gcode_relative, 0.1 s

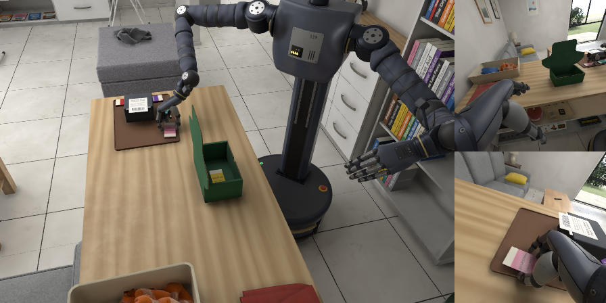R 484 -405 21, 30 23 -93, 61 -80 0, 34, tips 16 10 124, 15 74 125, 6 44 74, -10 40 66, -21 39 59. L 560 362 265, -18 -47 -86, -81 57 -15, 96, tips 15 12 123, 21 -106 124, 4 -106 125, -13 -107 122, -28 -104 102. Base. Camera 1366 372 927, -65 -36 -67, -51 86 3

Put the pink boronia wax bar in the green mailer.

T1 G91 G1 X0.0 Y0.0 Z0.0 A0.0 B0.0 C0.0 S13.8
T1 M100 (thumb) 0.2 4.8 -1.5
T1 M100 (index) 0.6 -4.5 -1.6
